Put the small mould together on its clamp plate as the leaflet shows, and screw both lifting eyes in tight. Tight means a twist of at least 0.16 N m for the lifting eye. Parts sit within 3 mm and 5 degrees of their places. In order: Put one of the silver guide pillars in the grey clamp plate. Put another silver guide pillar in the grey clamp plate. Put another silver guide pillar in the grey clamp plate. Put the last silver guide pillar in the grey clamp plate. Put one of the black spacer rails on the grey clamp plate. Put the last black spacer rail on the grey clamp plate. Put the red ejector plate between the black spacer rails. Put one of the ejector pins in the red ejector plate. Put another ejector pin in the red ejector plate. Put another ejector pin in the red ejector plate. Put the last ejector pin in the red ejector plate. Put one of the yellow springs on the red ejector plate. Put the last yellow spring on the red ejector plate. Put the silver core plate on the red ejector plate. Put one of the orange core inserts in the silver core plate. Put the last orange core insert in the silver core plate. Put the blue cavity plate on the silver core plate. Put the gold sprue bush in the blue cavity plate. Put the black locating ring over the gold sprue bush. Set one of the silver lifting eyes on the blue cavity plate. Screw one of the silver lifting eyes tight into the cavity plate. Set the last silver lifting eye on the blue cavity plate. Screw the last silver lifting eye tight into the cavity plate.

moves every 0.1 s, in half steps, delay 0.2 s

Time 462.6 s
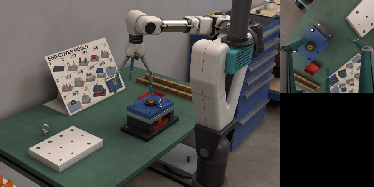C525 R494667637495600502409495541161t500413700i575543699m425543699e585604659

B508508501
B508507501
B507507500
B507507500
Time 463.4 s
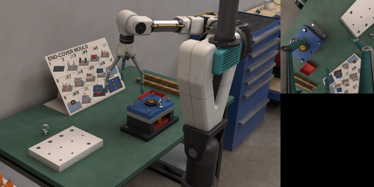C525 R485667636495600502409495540161t500413700i575543699m425544699e575604658

B506506500
B505505500
B505505500
B504504500
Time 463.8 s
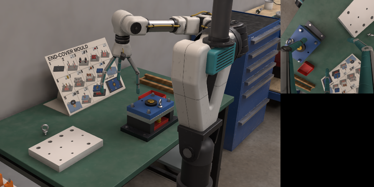C525 R481668635495600502409495540161t500413700i575543699m425543699e572604657

B503504500
B503503501
B503502501
hold
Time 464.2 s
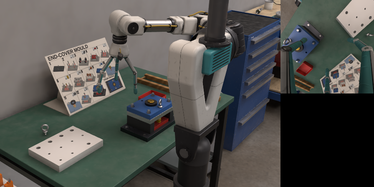C525 R479668635495600502409495540161t500413700i575543699m425543699e570604657

B501501500
hold
hold
hold
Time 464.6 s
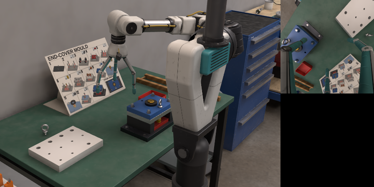C525 R478667635495600502409495540161t500413700i575543699m425543699e569604657

hold
hold
hold
hold
hold
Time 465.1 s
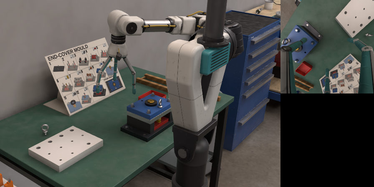C525 R477667635495600502409495540161t500413700i575543699m425544699e569604657

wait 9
R497498497500498500500i499499500
R476498491500488500500t500506500i494496500m505497500
R449498482502476498500t500512500i489494500m510494500
R414498474502468498500t500512500i489494500m510494500
R389498469502464498500t500512500i489494500m510494500
R373496464502464498500t500512500i489493500m511494500
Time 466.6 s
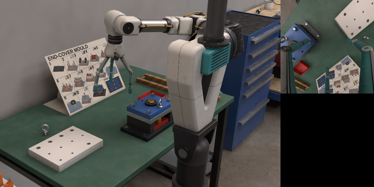C525 R473668633496600502406495533141t500423700i566538699m433539699e565604657

R369496463502462498500t500512500i489494500m511494500
R369496461502462498500t500512500i489494500m511494500
R371498463502462500500t500512500i489494500m511494500e379492453
R371496463500464500500t500512500i489494500m510494500e382486446
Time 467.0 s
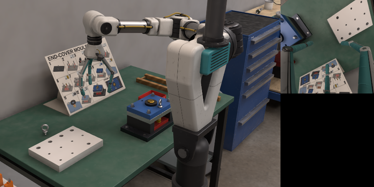C525 R450668627498600501400498509106t500441700i550529699m448530699e539605651

R371498463500464500500t500512500i489494500m510494500
R369496463500464500500t500512500i490494500m510494500
R369498463502462500500t500512500i490494500m510494500
R371502463502462500500t500512500i490494500m510494500
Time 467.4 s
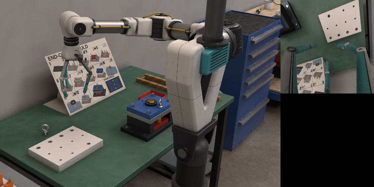C525 R428668622499600500401499488074t500457700i536521699m461523699e518603640

R377514463502464500500t500505500i496497500m510494500
R403548470500470500500t500505500i496497500m504497500
R434584480500478500500i497498500m504498500
R467614491500486502500t500510497i488493497m510494497
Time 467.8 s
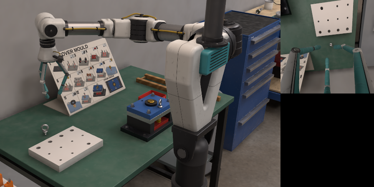C525 R407670616500600500405500468052t500468700i528516699m472516700e499601623

R487622497t500501500i499499500m502499500e482554465
R500614498502498502500i502501501
R502592498
R502558498
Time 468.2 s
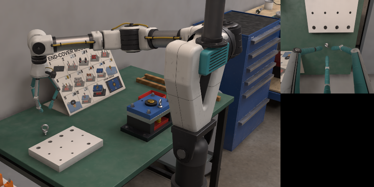C525 R403689615500600499407500462043t500472699i524514699m476514699e495609615

R501528496
hold
hold
hold
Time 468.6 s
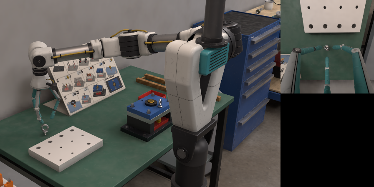C525 R403697615500600500407500463045t500471700i525514700m475514699e495613613

R499516506
R496536511
R496558511
R499566504
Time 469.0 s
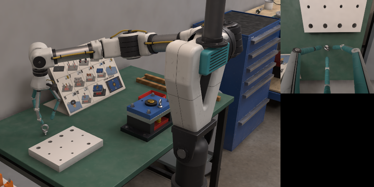C525 R403699616500600500407500463045t500471700i525514700m475514699e494614612

R502566500
R502558498
R501540496
hold
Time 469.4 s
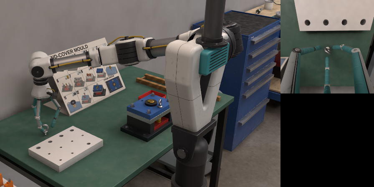C525 R402711617500600500407500463045t500471700i525514700m475514699e492619606

hold
Rt500503500i497499500m502499500
Rt500505500i495498500m504498500
Rt500505500m504498500
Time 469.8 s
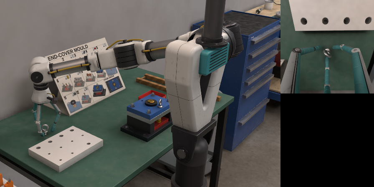C525 R402713617500600500407500463044t500471700i525514700m475514699e492620604

Rt500505500i496497500m504498500
Rt500505500i496497500m504498500
Rt500505500i496497500m504498500
Rt500505500i496498500m504497500
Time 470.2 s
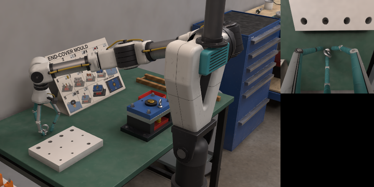C525 R402713617500600500407500463031t500479700i519511699m480511699e492620604

Rt500505500i496498500m504497500
Rt500505500i496498500m504498500
Rt500505500i496497500m504498500
R503498497t500500499i500500499m504498500
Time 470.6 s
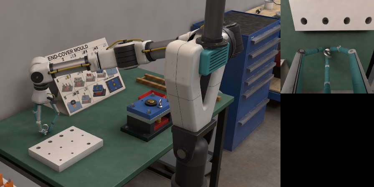C525 R402713617500600500407500463020t500485700i515509700m485508699e492620604

Rt500504498i495497498m504497498
R503498497t500508497i489494496m509495496
Ri490494497m507496497
hold
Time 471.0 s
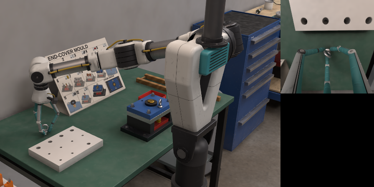C525 R402713617500600500407500463018t500486699i514508699m487508699e492620604

Rm508496497
hold
hold
hold
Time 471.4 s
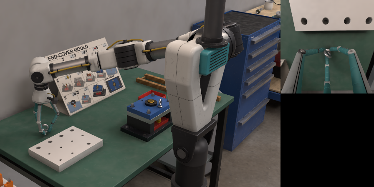C525 R402713617500600500407500463017t500486699i514508699m487508699e492620604

R503496497
hold
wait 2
R503484495
R503472495
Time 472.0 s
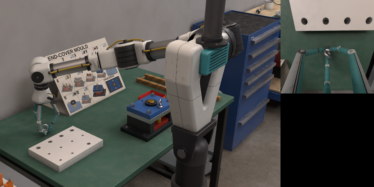C525 R402713617500600500407500463017t500486699i514508699m487508699e492620605

R503450497
R503430497e507466531
R503402497e508452539
R503378497e509440541
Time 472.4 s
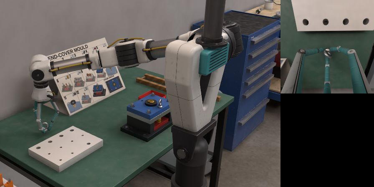C525 R402709617500600500407500463017t500486699i514508699m487508699e494618609

R508364498e511436541
R516364501
R547388510
R583420523
